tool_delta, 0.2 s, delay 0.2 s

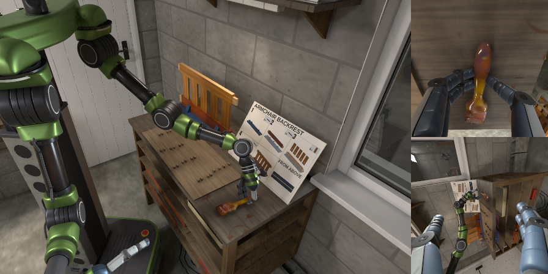R -179 683 378, 71 35 61, -31 93 -18, 126, tips 0 -75 146, 12 74 147, -12 74 147. L 174 883 774, -4 100 -2, 45 0 -89, 17, tips 0 19 145, 12 -16 146, -12 -14 146. Base. Camera 901, 0 59 81, 100 0 0

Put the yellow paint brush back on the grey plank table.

R500500500t500500500i500500500m500500500 L500500502500500500486t500477490i500518493m500519492 B500500500
